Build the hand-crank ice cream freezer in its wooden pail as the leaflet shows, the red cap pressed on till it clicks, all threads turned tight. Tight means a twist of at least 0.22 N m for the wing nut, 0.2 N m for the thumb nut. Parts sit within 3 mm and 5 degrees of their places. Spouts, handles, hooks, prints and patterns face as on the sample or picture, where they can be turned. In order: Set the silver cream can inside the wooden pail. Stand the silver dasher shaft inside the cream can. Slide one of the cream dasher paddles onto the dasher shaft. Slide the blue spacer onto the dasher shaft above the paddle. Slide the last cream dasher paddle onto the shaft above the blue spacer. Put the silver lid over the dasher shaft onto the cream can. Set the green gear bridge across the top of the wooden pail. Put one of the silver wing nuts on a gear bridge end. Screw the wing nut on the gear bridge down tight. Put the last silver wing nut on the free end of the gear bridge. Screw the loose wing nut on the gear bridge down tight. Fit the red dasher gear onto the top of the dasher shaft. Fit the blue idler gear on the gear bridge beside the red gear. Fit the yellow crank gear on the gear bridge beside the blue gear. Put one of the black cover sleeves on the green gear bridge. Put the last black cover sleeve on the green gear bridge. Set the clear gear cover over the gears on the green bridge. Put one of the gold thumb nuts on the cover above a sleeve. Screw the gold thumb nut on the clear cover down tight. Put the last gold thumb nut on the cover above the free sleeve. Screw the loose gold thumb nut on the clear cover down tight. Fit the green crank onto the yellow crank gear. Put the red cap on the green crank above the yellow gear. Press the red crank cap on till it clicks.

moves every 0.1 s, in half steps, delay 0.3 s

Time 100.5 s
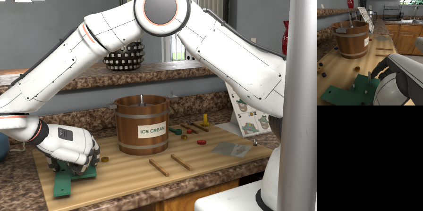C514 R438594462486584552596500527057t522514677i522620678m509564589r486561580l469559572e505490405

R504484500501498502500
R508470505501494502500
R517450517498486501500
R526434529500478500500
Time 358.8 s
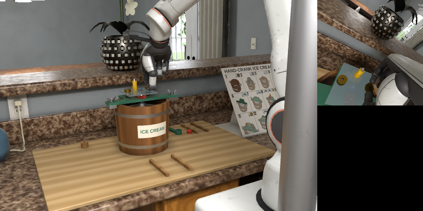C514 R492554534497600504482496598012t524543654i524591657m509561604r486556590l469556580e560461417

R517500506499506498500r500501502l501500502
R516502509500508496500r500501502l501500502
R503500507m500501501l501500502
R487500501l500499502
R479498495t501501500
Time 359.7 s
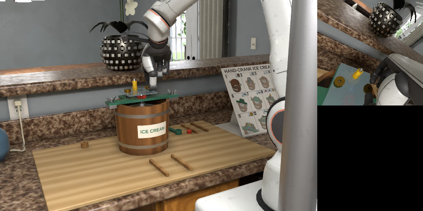C514 R491554535499600504486496599015t522540655i524591657m509562605r486557594l469555584e558461419

R485498523t501506499
R489498511t500505499
R501496485t499503499
R523498455t499499500
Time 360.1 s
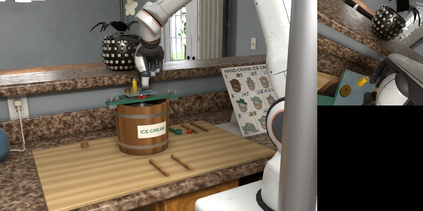C514 R485554539500600504486496599012t526543655i524591657m509562605r486557594l470556584e554463424

R534498448t499497500
R525498469
R519500493
R523500504
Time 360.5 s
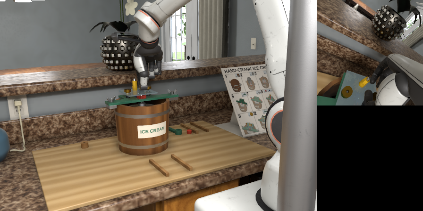C514 R487554533499600504486496599010t525545654i524591657m509562605r486557594l470556584e558461418

R530498501
R532498494
R530498484i501497499
R523498476
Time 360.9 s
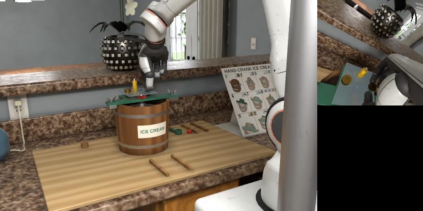C514 R491554532499600504486496599013t525543654i524592657m509562606r486557594l470556584e560460416

R517498478i501496498
R515500490i501495498
R504498511i500496499
R484498541i500500501
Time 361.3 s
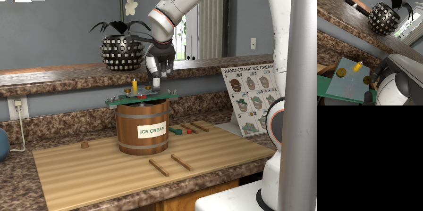C514 R497554529499600504486496599013t525543654i525592657m509562606r486557594l470556584e563459412

R473500547
R481500529i500502500
R485496506
R479496495i499501500
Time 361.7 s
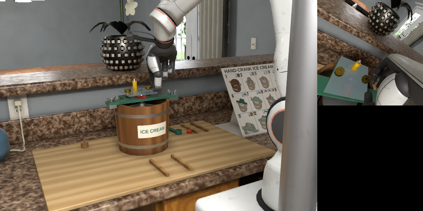C514 R495554534499600504486496599011t525543654i525589656m509562606r486557594l470556584e560461418

R473496496t501502500
R469496503t502504500
R471498513
R480498525t502506498
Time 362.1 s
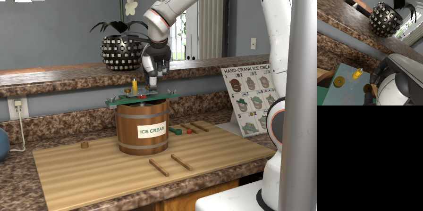C514 R491554535500600504486496599015t523540655i525590656m509562606r486557594l470556584e558461420

R487498522t501506498
R488498509t500506498
R501498485
R525498454t499499500
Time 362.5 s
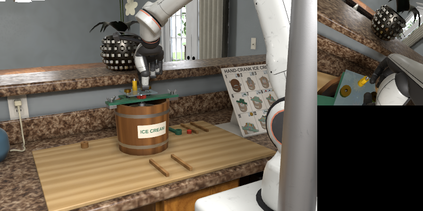C514 R485554539500600504486496599012t526543655i525591656m509562606r486557594l470556584e554463424

R534496450t499497501
R525496469
R519500493
R525502503
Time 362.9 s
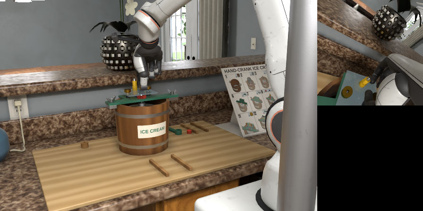C514 R488554532499600504486495599011t525544654i525591656m509562606r486557594l470556584e558461418

R530500501
R532498494
R530498484i501497499
R523500476i501496499
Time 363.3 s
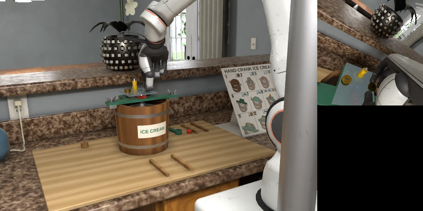C514 R492554532499600504486496599013t524543655i524593657m509562606r486557594l470556584e560460416

R517498478
R515498488i500496499
R514498497i500497499
Ri500500499
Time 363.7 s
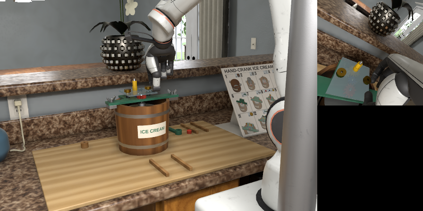C514 R497554529499600504486496599013t524543655i525592657m509562606r486557594l470556584e563459412

Ri500501500
hold
hold
R484498525
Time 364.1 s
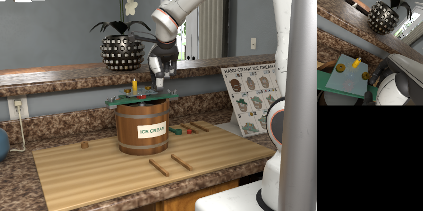C514 R499554528499600504486496599011t524543655i525590656m509562606r486557594l470556584e564459412

R470498550
R475500540
R485498517
R484496498
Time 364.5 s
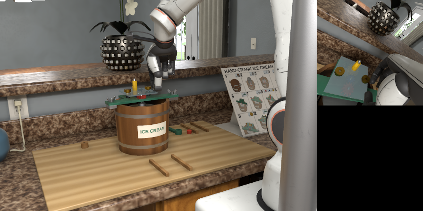C514 R495554534500600504486496599012t524543655i525590656m509562606r486557594l470556584e560460417

R474498495
R470498499
R469496508t503504498
R477498519t503505498
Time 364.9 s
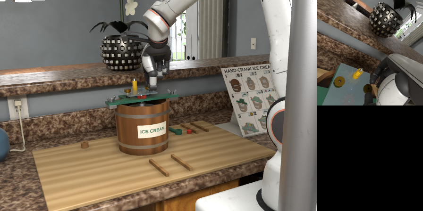C514 R490554535499600504486496599015t522539656i525590656m509562606r486557594l470556584e558461419

R484498525t502506498
R487498516
R493498498t500504499
R511498468t499500500
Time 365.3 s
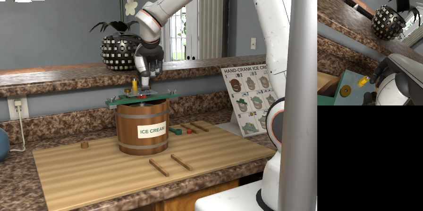C514 R485554539500600504486496599013t526542655i525590656m509562606r486557594l470556584e554463423

R531496447t499498501
R531496458
R521498483
R520500501
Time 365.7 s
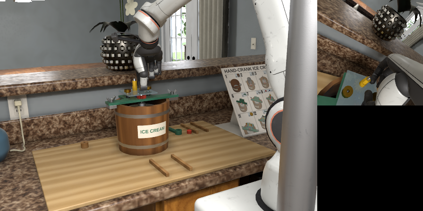C514 R487554533499600504486496599010t525544654i525590656m509562606r486557594l470556584e557461419

R529500504497502499500
R533500498
R532498490
R526498479i500497499
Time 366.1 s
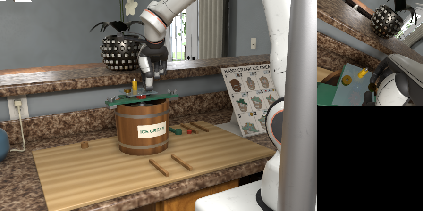C514 R491554532500600504486496599013t525543655i525592657m509562606r486557594l470556584e559460417

R520498473
R515498483i500496499
R511498500
R494500528i500499500
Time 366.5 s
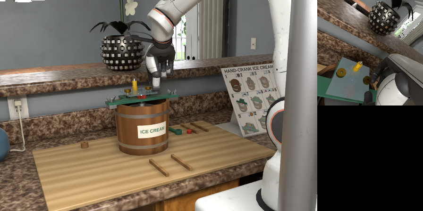C514 R497554529499600504487496599013t525543655i524592657m509562606r486557594l470556584e563459413

R476500548i500501500
R476500537
R484498515
R484496498
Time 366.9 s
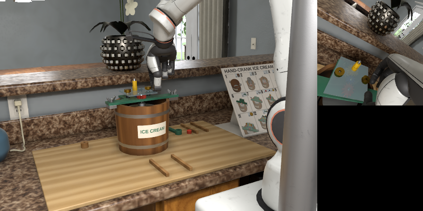C514 R494555535500600503486497599012t525543655i525590656m509562606r486557594l470556584e560460417

R476496494
R470498499
R469498510t502504499
R476498520
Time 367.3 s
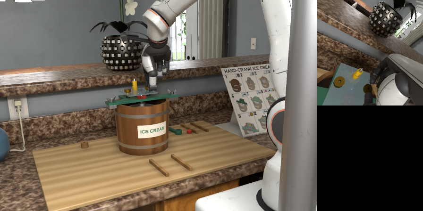C514 R490554535500600503487497599015t523540656i525590656m509562606r486557594l470556584e558461419

R483496524t501506498
R487496516
R492496501
R512498470t499500500
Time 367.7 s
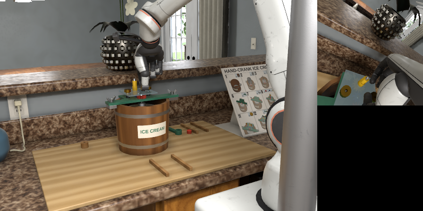C514 R485554538500600503487497599013t525542655i525590656m509562606r486557594l470556584e554463424

R533498447t499498500
R531496458t499498501
R521498481
R519502499
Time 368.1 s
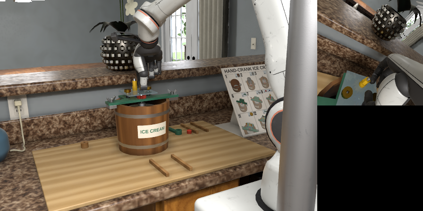C514 R487554533500600504487496599011t525544654i525590656m509562606r486557594l470556584e557461419

R527502504
R533500498
R532498490i500498500
R526498479i500497499
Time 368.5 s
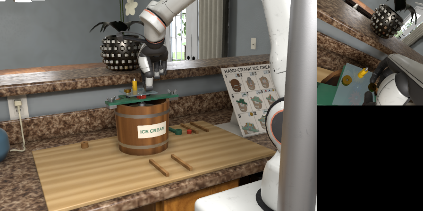C514 R492554532500600504486496599013t524543655i525592657m509562606r486557594l470556584e559460417

R519498476i500496499
R517498483i500495499
R512498498i500495499
R493500526i500498499
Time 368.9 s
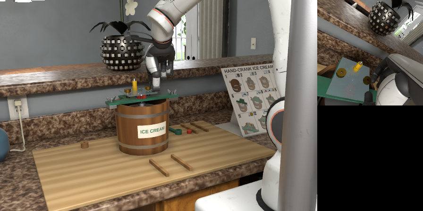C514 R497554528499600504487496599013t524543655i524592657m509562606r486557594l470556584e563459413

R476500548i500501500
R476500539i500502500
R485498517
R483496500
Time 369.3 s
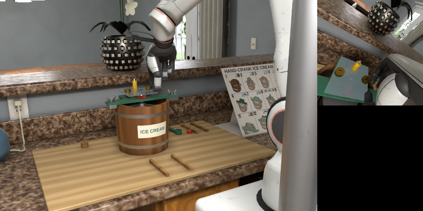C514 R495554533500600503486497599011t524543655i525589656m509562605r486557594l470556584e560460417

R474496495
R470496499t503503499
R469496508t504504498
R476498520t504505498
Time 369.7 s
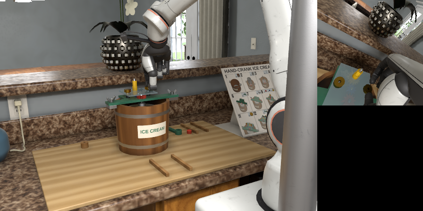C514 R491554535500600503487497599015t522540656i525590656m509562606r486557594l470556584e558461420

R484498525t502506498
R489498515
R493498498t499503499
R511498468t499499500
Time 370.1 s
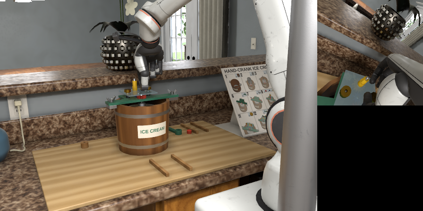C514 R485554539500600503487497599012t526543654i525590656m509562606r486557594l470556584e554463424

R531496447t499498501
R531496458t499498501
R521498481t499499501
R520500501
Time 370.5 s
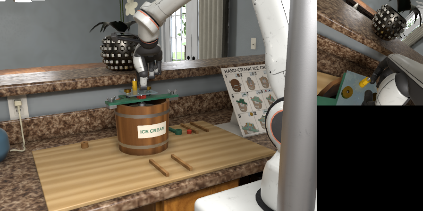C514 R487554534500600504487496599011t525544654i525590656m509562606r486557594l470556584e557462419

R529502504
R533500498
R532498490
R526498479i500497499
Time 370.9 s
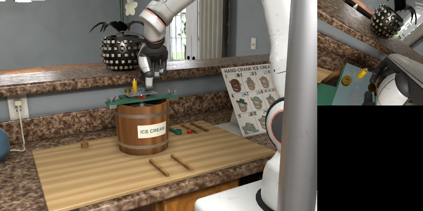C514 R491554532500600504486496599013t525543655i525592657m509562606r486557594l470556584e559460417

R520500475i500496499
R517498483
R513498495i500496499
Ri500499500
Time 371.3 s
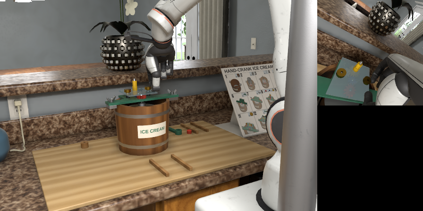C514 R497554529499600504487496599013t525543655i524592657m509562606r486557594l470556584e563459413

R504500500i500501500
hold
R504498499
R501498502
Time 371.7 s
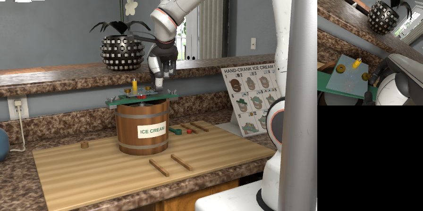C514 R498554528500600504487496599012t525543655i525590657m509562606r486557594l470556584e563459412

R486498525
R473500547
R476500539
R484498515
R484494498
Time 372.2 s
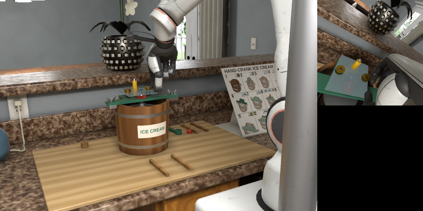C514 R496554532500600504486496599012t525543655i525590656m509562606r486557594l470556584e560460417

R476496494
R470498499t502502499
R469498508t503504498
R476498520t503505498
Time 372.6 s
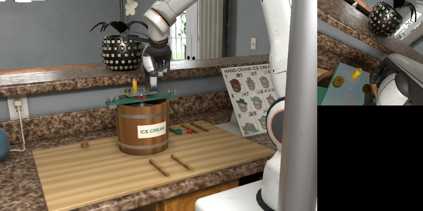C514 R492554535500600503487497599015t522540656i525590656m509562606r486557594l470556584e558461420

R484498525t502506498
R487496516
R491496499
R511498468t499500500
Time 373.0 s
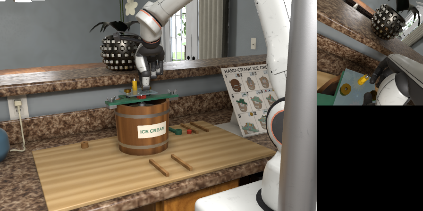C514 R485555538500600503487497599013t526542655i525590656m509562606r486557594l470556584e554463424

R531498447t499498501
R531496458
R523498481t499498501
R520500501
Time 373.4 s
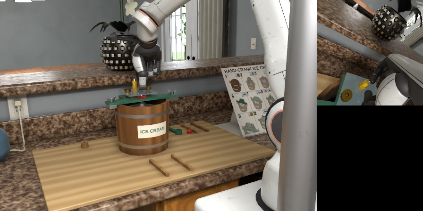C514 R486555535500600504487496599010t526545654i525590656m509562606r486557594l470556584e557462419

R527502504
R533500498
R534498489
R526498479i500497499
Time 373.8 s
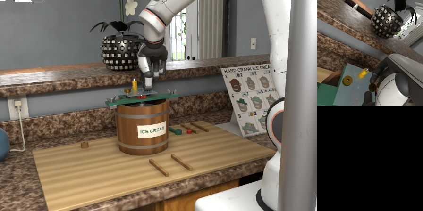C514 R491554532500600504486496599013t525543655i525592657m509562606r486557594l470556584e559460417

R519500476i500496499
R517498483i500495499
R512498498
R493498526i500499499
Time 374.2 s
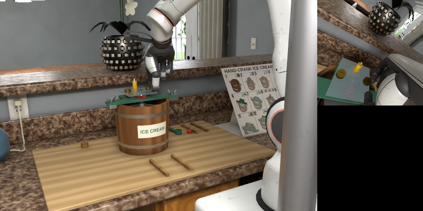C514 R496554529499600504487496599014t524542655i524593657m509562606r486557594l470556584e563459413

R476500548i500501500
R477500541
R485498517i500501500
R484496498
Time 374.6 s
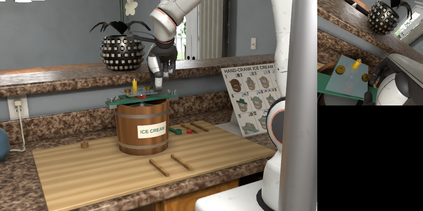C514 R496554532500600504486496599012t524542655i525589656m509562605r486557594l470556584e560460417

R476496492t501502499
R470498499t502503499
R469498510
R476498520t503505498
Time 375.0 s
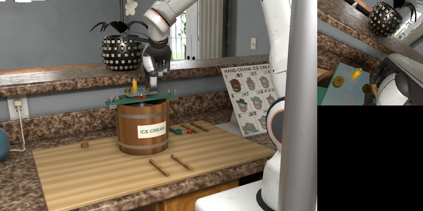C514 R492554535500600503487497599015t523540655i525590656m509562606r486557594l470556584e558461419

R481498524
R487498516t501506498
R493496498t499504499
R514496469t499500500
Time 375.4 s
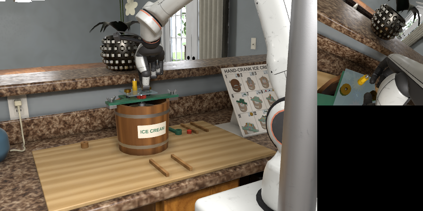C514 R485554538500600504487496599014t526541655i525590656m509562606r486557594l470556584e554463424

R531496447t499498501
R529498459t499497501
R520500484
R520500501
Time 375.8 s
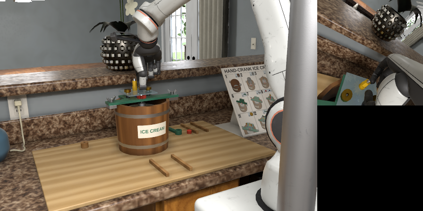C514 R486554535500600504487496599010t525545654i525590656m509562606r486557594l470556584e557461419

R529500504
R533500498
R532500490
R526498479500500500500i500497500
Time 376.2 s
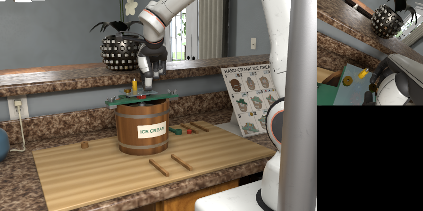C514 R490554532500600504486496599013t525543654i525592657m509562606r486557594l470556584e559460417

R520500475
R517498483i500496499
R512498498
R493498526
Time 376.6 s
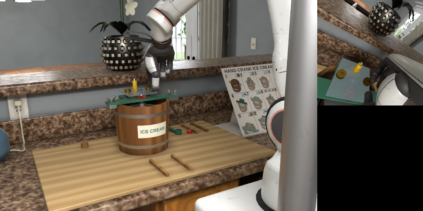C514 R497554529499600504486496599013t524543654i524593657m509562606r486557594l470556584e563459413

R476500548i500501500
R476500539i500501500
R485498517
R484496498
